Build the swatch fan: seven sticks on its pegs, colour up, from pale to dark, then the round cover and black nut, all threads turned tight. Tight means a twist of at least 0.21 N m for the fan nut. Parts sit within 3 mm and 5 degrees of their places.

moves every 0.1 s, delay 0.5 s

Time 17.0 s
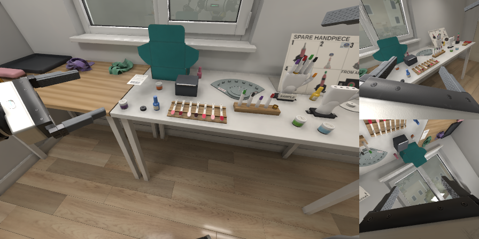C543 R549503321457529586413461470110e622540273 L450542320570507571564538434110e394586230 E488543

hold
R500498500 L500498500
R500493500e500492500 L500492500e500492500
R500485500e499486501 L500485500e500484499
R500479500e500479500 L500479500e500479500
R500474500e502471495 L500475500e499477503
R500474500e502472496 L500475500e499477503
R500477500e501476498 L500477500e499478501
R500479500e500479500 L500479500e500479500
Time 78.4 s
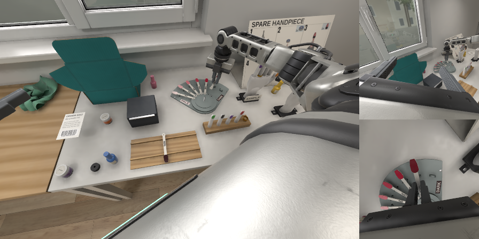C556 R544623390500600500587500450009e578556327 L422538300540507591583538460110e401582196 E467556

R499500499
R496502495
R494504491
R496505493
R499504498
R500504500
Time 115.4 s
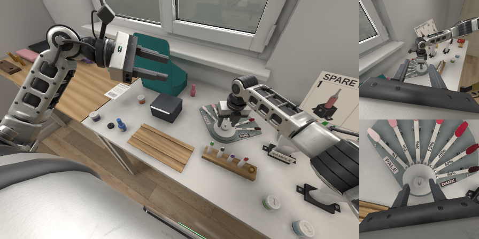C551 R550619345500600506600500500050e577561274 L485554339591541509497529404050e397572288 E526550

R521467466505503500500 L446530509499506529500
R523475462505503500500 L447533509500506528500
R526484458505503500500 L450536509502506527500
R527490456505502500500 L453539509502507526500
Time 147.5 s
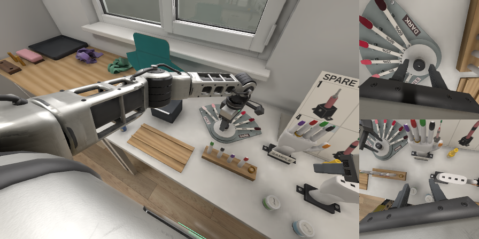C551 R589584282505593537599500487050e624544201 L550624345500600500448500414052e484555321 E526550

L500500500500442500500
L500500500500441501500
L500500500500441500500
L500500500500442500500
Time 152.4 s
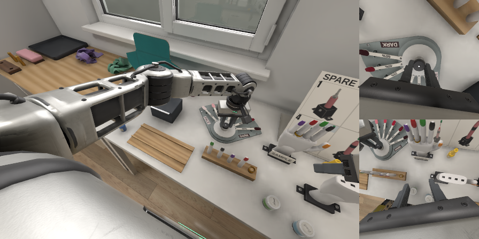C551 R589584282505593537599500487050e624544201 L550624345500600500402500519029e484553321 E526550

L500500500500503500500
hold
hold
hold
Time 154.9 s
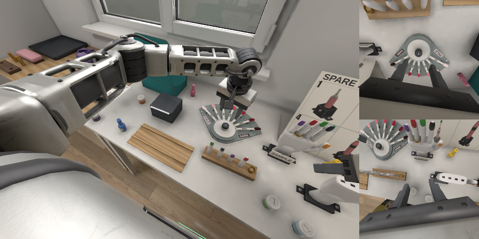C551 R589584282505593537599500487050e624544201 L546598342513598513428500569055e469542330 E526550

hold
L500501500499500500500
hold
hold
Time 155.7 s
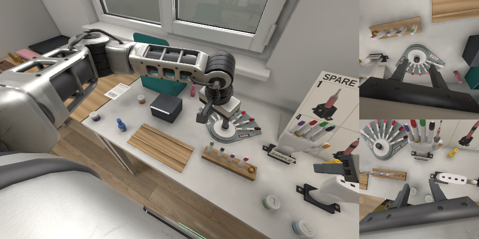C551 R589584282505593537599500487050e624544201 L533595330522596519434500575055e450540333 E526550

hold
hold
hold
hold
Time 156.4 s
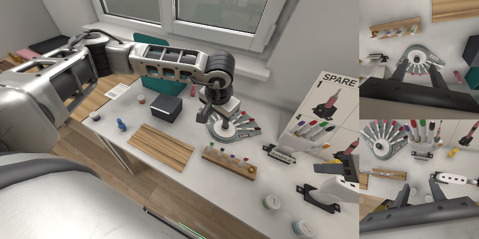C551 R589584282505593537599500487050e624544201 L533595330522596519434500575055e450540333 E526550

done
